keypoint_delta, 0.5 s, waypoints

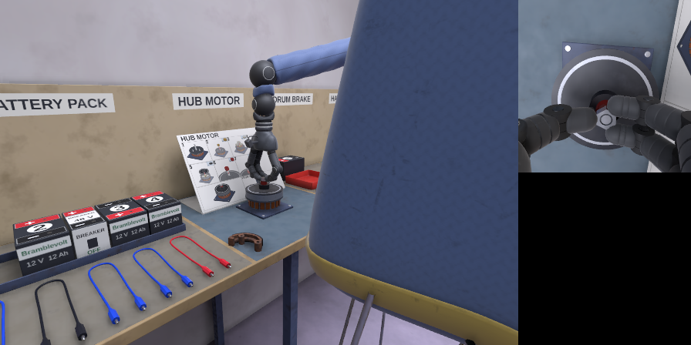R 13 279 961, -1 100 0, -67 0 74, 8, tips 0 -19 159, 15 12 160, -15 12 160. Base. Camera 386, 0 25 97, 100 2 0

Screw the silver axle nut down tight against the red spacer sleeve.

R500501500510500489491500510t500497500i500509500m500512500 B500500500
